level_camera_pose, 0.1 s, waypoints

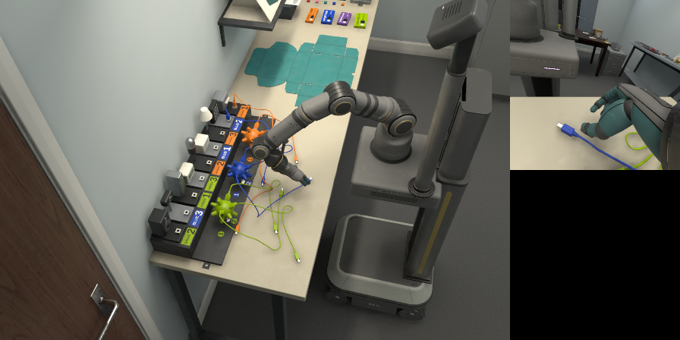R 81 1433 1141, 37 88 30, 63 0 -78, 14, tips 13 20 104, 13 57 105, 5 36 62. Base. Camera 1491, -5 77 64, 100 7 0
R520858535537588530563500422014t500500500i500500500m500500500 B500500500

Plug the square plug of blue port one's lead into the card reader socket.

R520859535537588530562501422014 B500499500
